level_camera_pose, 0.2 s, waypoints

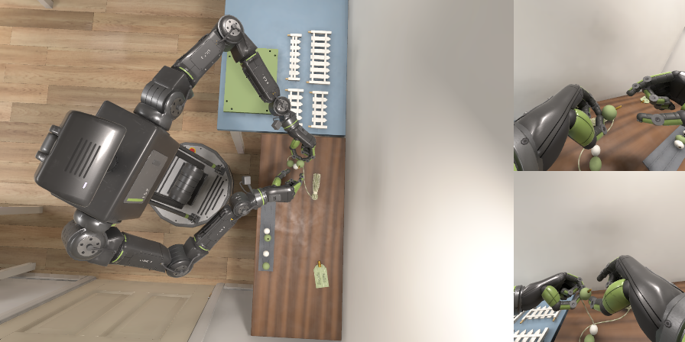R 135 1071 106, 51 52 69, 86 -38 -35, 21, tips 15 22 124, 15 72 125, 7 44 74, -10 40 66, -21 39 60. L 173 1121 158, -2 62 -79, -95 24 22, 0, tips 18 -38 106, 19 -50 108, 7 -44 63, -10 -42 56, -22 -42 51. Base. Camera 1263, 0 99 11, 100 0 0
R534768277551552569586462465021t500500500i500500500m500500500r500500500l500500500 L543780289498562421405524522000t500500500i500500500m500500500r500500500l500500500 B500500500

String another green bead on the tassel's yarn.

R534776269535562571593472478008t500509500i500490500r501500500l501500500 L541787284t502491495i502508496l501501501
